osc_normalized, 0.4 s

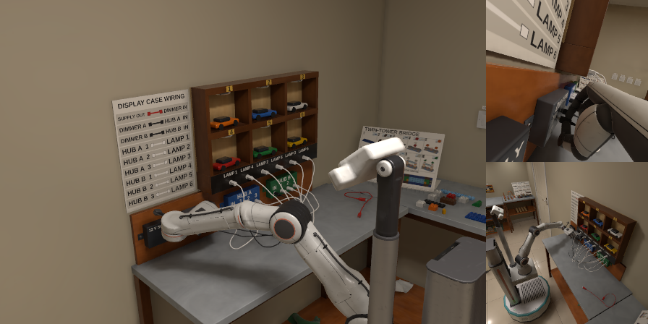R 783 28 82, 45 -43 -78, 3 -87 50, 0, tips 25 53 154, 26 82 156, 9 64 89, -15 62 79, -31 60 72. Base. Camera -479 896 835, 73 -62 -31, -66 -75 -4

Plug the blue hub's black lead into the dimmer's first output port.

[0.030, 0.002, -0.004, 0.000, 0.000, 0.000, 1.00, 0.000, 0.000, 0.000, 0.000, 0.000, 0.000, 0.000, 0.000, 0.000, 0.000, 0.000, 0.000, 0.000, 0.000, 0.000, 0.000, 0.000, 0.000]
